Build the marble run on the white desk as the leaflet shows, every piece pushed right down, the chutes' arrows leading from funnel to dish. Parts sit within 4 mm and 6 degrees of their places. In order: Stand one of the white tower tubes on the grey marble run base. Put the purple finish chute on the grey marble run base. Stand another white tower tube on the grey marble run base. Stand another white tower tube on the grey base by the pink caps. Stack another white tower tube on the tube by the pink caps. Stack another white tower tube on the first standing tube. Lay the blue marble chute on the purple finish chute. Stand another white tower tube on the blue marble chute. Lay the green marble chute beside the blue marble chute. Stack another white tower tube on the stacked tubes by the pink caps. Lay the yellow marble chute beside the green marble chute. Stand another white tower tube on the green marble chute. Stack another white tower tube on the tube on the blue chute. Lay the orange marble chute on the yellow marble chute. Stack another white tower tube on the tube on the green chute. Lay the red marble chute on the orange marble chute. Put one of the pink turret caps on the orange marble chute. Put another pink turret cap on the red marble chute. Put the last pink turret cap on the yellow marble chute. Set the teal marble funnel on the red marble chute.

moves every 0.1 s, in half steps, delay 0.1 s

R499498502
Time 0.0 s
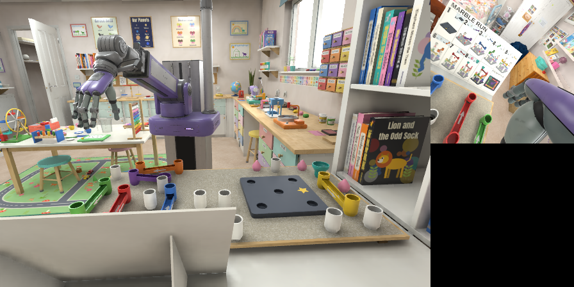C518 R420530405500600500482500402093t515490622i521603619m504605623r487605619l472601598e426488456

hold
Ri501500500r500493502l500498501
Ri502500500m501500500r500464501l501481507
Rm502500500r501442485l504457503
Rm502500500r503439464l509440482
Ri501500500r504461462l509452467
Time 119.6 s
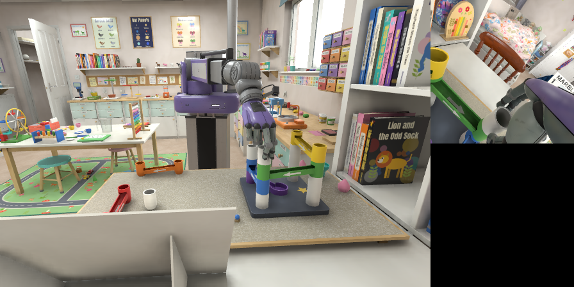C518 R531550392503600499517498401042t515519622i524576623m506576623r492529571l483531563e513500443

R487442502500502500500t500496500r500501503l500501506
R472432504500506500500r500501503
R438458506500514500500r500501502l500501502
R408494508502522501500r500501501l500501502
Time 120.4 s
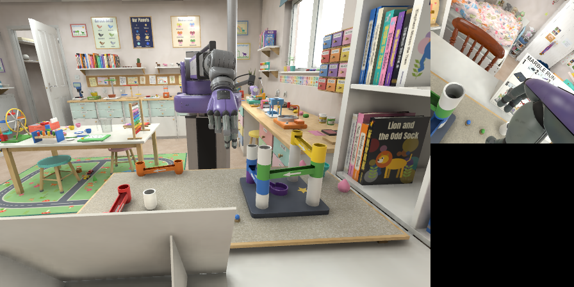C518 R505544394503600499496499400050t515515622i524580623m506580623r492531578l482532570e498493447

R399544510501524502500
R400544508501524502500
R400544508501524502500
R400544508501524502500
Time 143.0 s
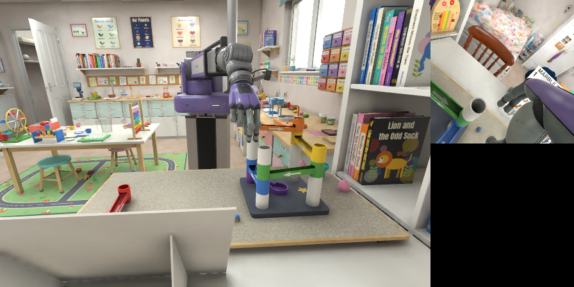C518 R519540393499600501508501400050t515515621i524580623m506580622r491531578l482532570e507490444

R412528438498494499500
R413534443498494499500
R411542448500496500500
R415552456500496500500
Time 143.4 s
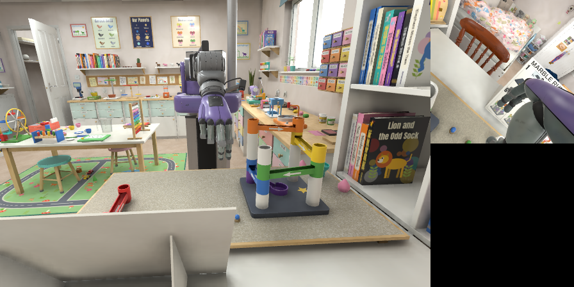C518 R498548378500600501513501401050t515515621i524580623m506580622r491531578l482532570e486498428

R420562461498496499500
R432576469498496499500
R444586477498496499500
R462584487
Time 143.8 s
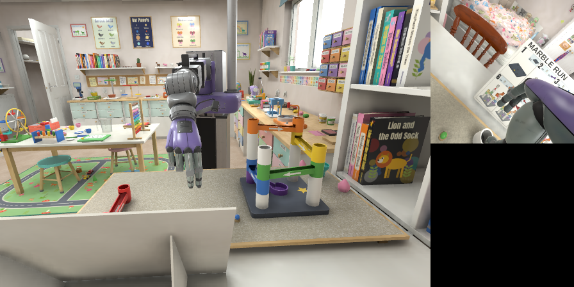C518 R482563369500600500516500401050t515515621i524580623m506580622r491531578l482532570e473512420

R478570496
R492550500
R496534501
R498516501
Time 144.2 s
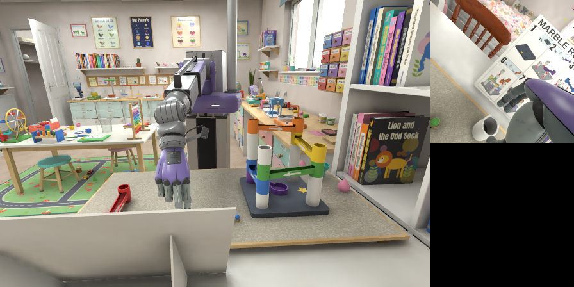C518 R478576368500600500517500401050t515515621i524580623m506580622r491531578l482532570e470521419

hold
hold
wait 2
R499496504
hold
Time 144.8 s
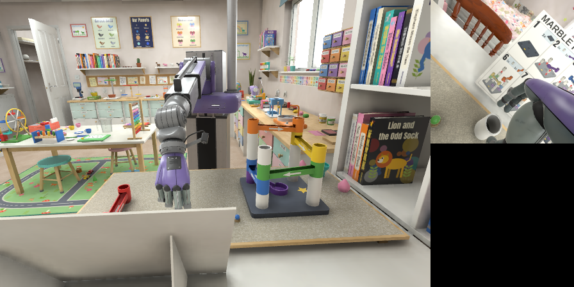C518 R478579368500600500517500401050t515515621i524580623m506580622r491531578l482532570e470523419

hold
hold
R499510502
R499522502i499497500m500499500
R499526502t500503500m500497500
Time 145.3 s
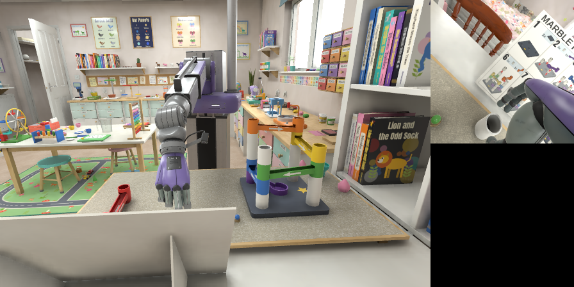C518 R478579368500600500517500401050t515515621i524580623m506580622r491531578l482532570e470524419

R499526502t500504500i500495500m500495500
R499520502t500507500i500493500m500493500
R499512502t500509500i500495500m500496500
R499504502t500508500i500495500m500496500
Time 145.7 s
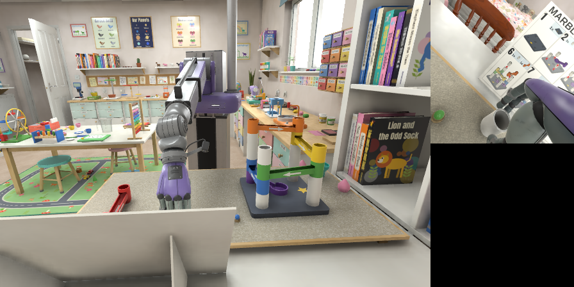C518 R478585368500600500517500401041t515518621i524575623m506575622r491531578l482532570e471529419

Rt500502500i500496500m500496500
Rt500498500
Rt501504499m500499500
Rt502518495i499494499m500495498r500499497l501500498
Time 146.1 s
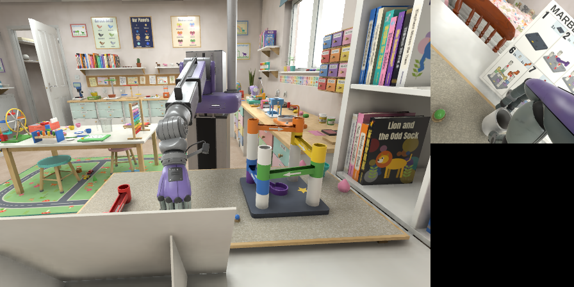C518 R478586368500600500517500401033t515523622i524570623m506570623r491531578l482532570e471530419

Rt503529490i499488497m499489496r500499496l502499496
Rt503528490i498486497m499487495r500499496
Ri498484497m500485495r500499496l502499496
R498494501t502523492i498485497m500486496r500499496l501499496
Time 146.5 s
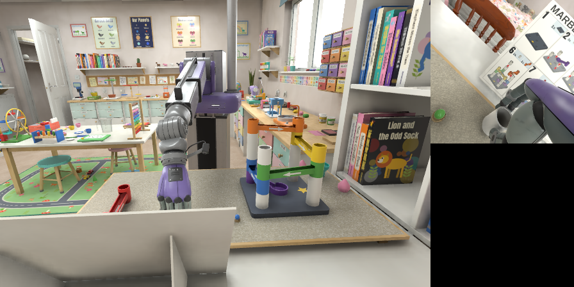C518 R478586368500600500517500401028t515527621i524570623m506570622r492530575l483531567e471530419

R497478503t502522492i498487497m500488496r500499496l501499496
R501460504t502519494i499489498m500490497r500499496l501499496
R516438509500498500500t501516495i499491498m500492497r500499496l501500497
R533426516500496500500t501514496i499492499m500493498r500499496
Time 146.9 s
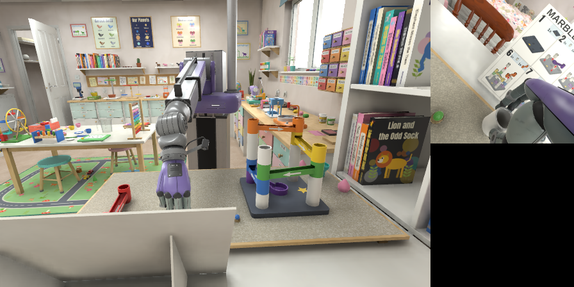C518 R478582368500600500517500401028t515526621i524569623m506570623r492529571l484530562e471526420

R553418526500494500500t501512497i499493499m500494498r500499496l500500498
R566416532500494500500t501511497i499494499r500500496l500500498
R571418536500494500500t501511497m500495498l500501499
R573418536500492500500t501510498r500500497l500501499
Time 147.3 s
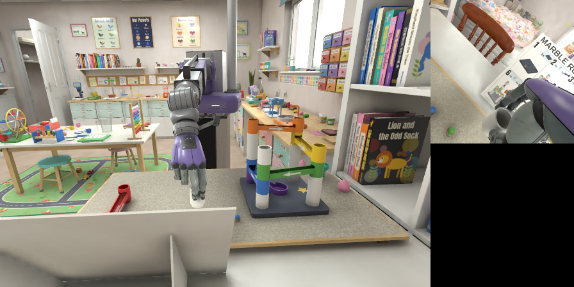C518 R491563373500600500521500402029t515525622i524569623m506570623r492528567l483530558e482508426

R575422535501492498500t501511497r500500497
R577424536501492498500t501513497m500494499
R576428537501492498500t501514496i499493499r500501498
R578428538500492500500t501516495i499492498m500492498
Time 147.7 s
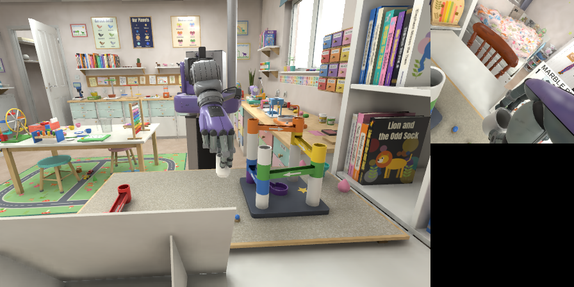C518 R507547381500600500526500404029t515525622i524569623m506570623r492528565l483531557e495495433

R578428538500492500500t501515496
R578432538501492498500t501514497
R571452534501492498500
R558478528501494498500t502516496i498492499
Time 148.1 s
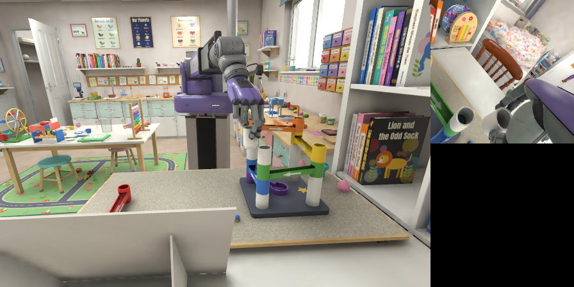C518 R525533389500600499532499405029t515525622i524569623m507570623r492529564l483531557e507484439

R535504517t502517495
R512518508t502515496
R501514502t502514496i499493499m499493498
R499504502t501512497m500494499
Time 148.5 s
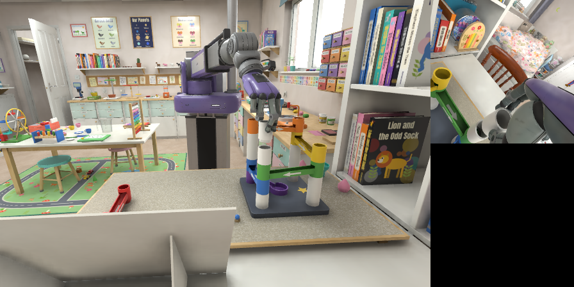C518 R531534392500600500534500406029t515525622i524569623m507570623r492529564l483531557e511486441

Rt501511497i499494499m500495499
Rt501510497
R497498503t500508497i499495499m500496498
R497502503499500502500t500508498l501500501
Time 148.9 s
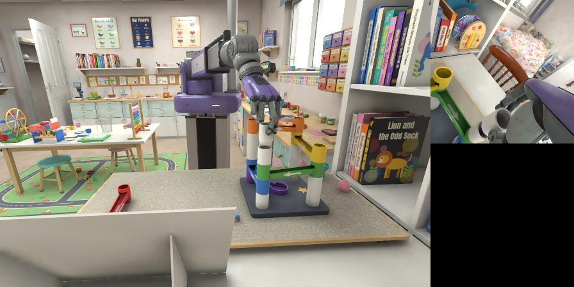C518 R532534392500600500534500406030t515525622i524569623m506570623r492529564l483531557e511486441

R497508503l501500502
R499512504499500502500t501514497i499494499m500494499
R497512503t502518495i499492499m500492498l500500501
R498510501
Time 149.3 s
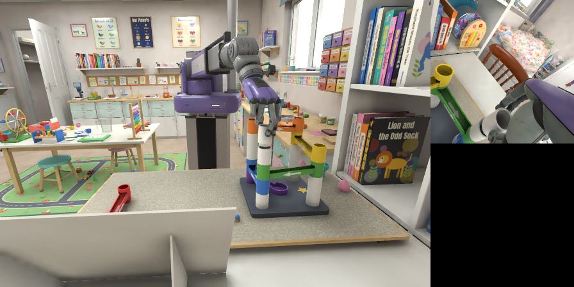C518 R531536392499600499534500406030t515525622i523569623m506570623r492529565l483531557e511487441

R498510501t501515495
R499510502t501513496m500493497l501500500
R498510501t501511497i499493499m500494498
Rt501510498i499494499r499500498
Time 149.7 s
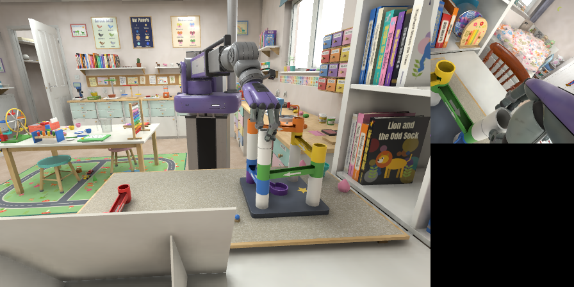C518 R531539392499600499534500406029t515525622i524569623m507570623r492529564l483531557e511490441

R498502501m500495499
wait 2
R499500502t500505499i500497500m500498500r500500499
R499496502t500500499i500501500m500500499r501500500l501500500
Rt500499500m500501500r501500500l501500500
R498498501r499500500l500500501
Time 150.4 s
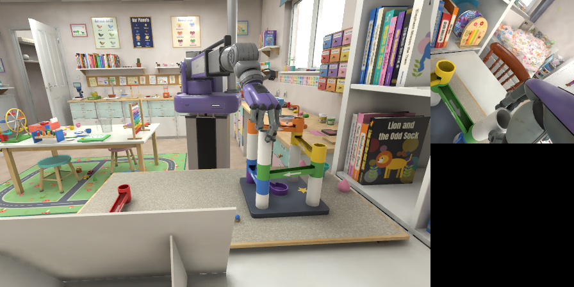C518 R531539392499600499534500406031t515524622i524570624m507571623r492529564l483531556e512490441

Rt500499500i500501500m500501500r499500500l499500500
Rm500501500
Rt500495500i500505500m500505500l500500501
Ri500506500r500501505l501500505
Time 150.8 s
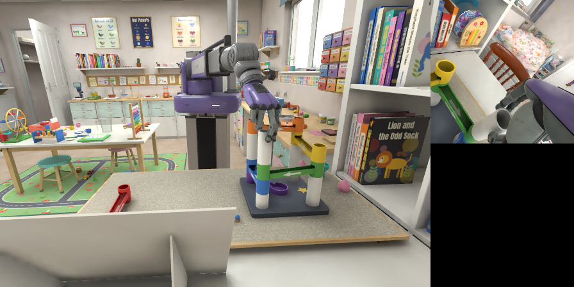C518 R531539392499600499534500406036t515522622i524572623m507573623r492529564l482531557e511490441

Rt500497500m500503500r500501506l501499507
R498494501t500501500i500501500m500499500l500501506
R498480501t501498500i500502500m500502500r499500506l500501504
R495462503t501496500i500504500m500504500r499500505l500501503
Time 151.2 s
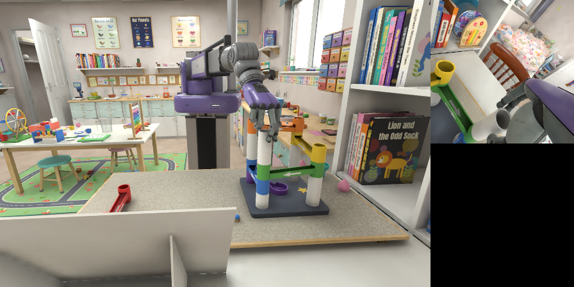C518 R531538392499600499534500406042t515519622i524577623m507575623r492530572l482531563e511489441

R483444501500494500500r500500504l500501507
R465442500500488500500t500503500i500496500m500497500r500502504
R435474500500478500500i500499500l500501505
R411514498500470500500i500496500
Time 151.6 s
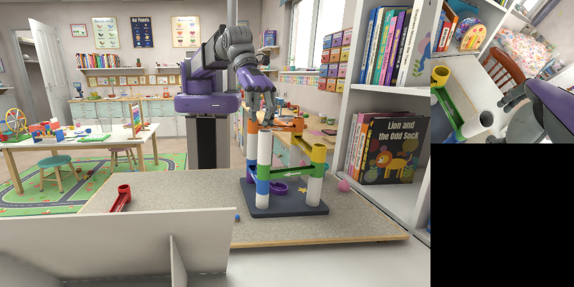C518 R526528392499600499540500408045t515517622i524577623m507577623r492531577l482532569e508481441

R401538496501466498500i500500499
R401544496502466499500t500499500i500497500
R399542497502466501500t500501500
R397536496500464500500
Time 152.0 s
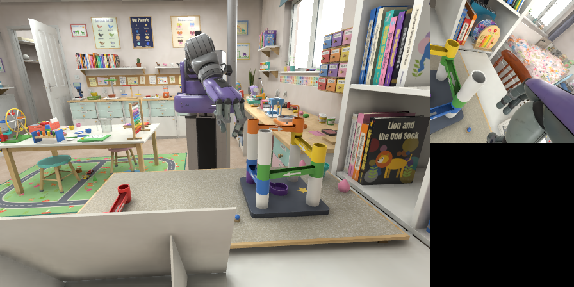C518 R505536391499600500561500421040t515520622i524575623m507575623r491531578l482532570e487487436

R397534496500464500500t500501500
R397534496500464500500
R399540497500466500500
R401542497500466500500
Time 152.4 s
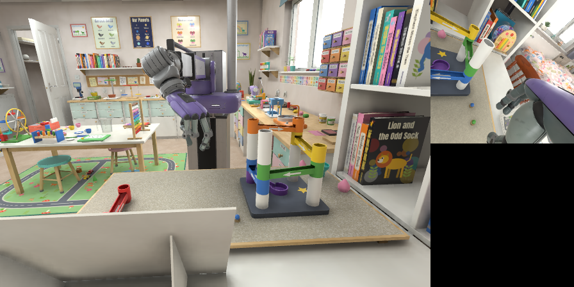C518 R484544390500600499580499440039t515521622i524574623m507575623r491531578l482532570e464494430

R401546497501466502500
R401548497501466502500
R403546496502466501500
R401544496502466501500
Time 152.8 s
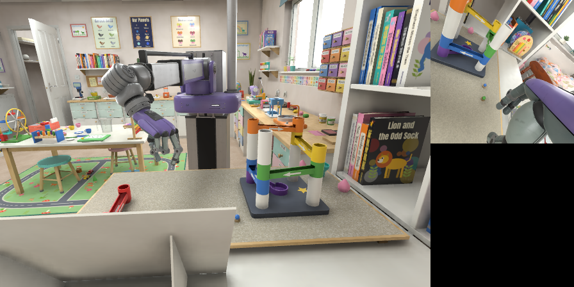C518 R463555389500600499593500462039t515521622i524574623m507575623r491531578l482532570e444502422

R401542496500466500500
R401540497499466502500
R401542497501466502500
R407546497502468501500
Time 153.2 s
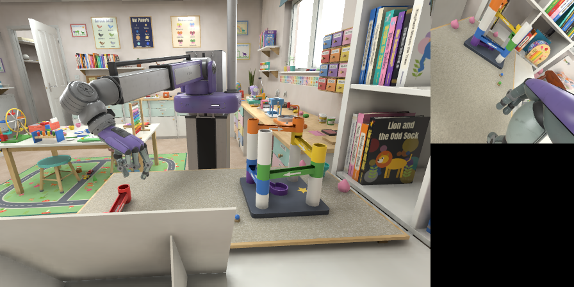C518 R441564388500600499599500487039t515521622i524574623m507575623r491531578l482532570e424511413

R426548497502474501500
R450550500499482502500
R475542501499490502500
R491530502
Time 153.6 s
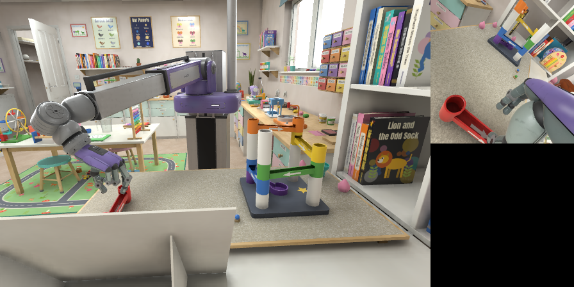C518 R427575387501600500600499505039t515521622i524574623m507574623r491531578l482532570e410520405

R499516502
hold
hold
hold
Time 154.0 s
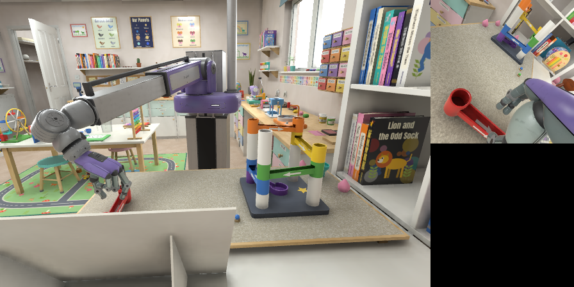C518 R427579387500600500600500505039t515521622i524574623m507574623r491531578l482532570e409524405

R501516502
R501536502t500501500i500497500m500498500
R501544502i500496500m500499500
R499542502t500507499i499492499m500496499r500499498l500500499
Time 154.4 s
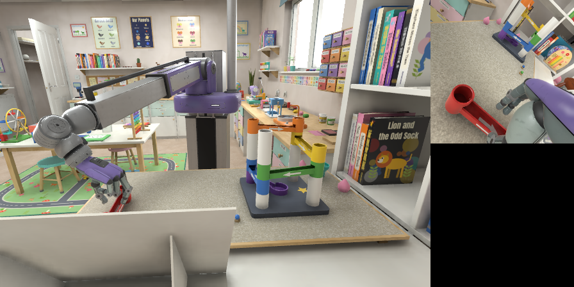C518 R427585387500600500600500505036t515521622i524572623m507573623r491531578l482532570e409530405

R499528502t500501500i500495500m500499500r500500499l500501500
R499514502t500503500i500493500m500496500
R501506502t500503501m500496501
Rt500504500m500495500
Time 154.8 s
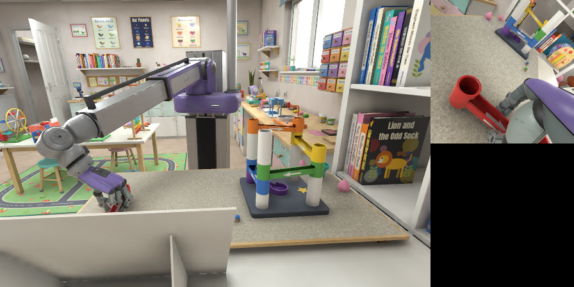C518 R427589387500600500600500505029t515524622i524565623m507570623r491531578l482533570e409533404

R499498502t500505500m500495500
Rt500504499i500497499m500498499
Rt501515495i499491498m499493497r500499497l501499499
Rt502525490i498484496m499489495r500499496l501499496
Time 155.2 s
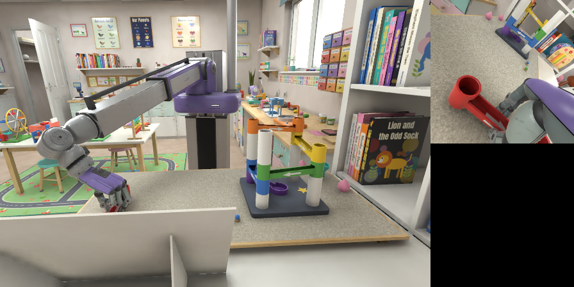C518 R427590387500600500600500505022t515527622i524564623m507565623r491532578l482533570e409534404

Rt503528488i497482495m499487495r500499496l502499496
Rr500499496l502499496
R499494502t504526489r500499496l502500496
R501478502t504524491i498485496m500489496r500499496l501499496
